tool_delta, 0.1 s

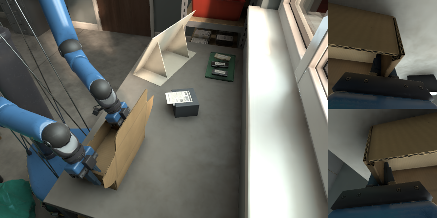R -227 705 358, 39 90 -17, 33 3 94, 13. L -143 712 585, 40 91 -12, 35 -2 94, 13. Base. Camera 738, 0 71 71, 100 0 0

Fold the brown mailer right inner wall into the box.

R506500516505501499515 L504500508495499502515 B500500500
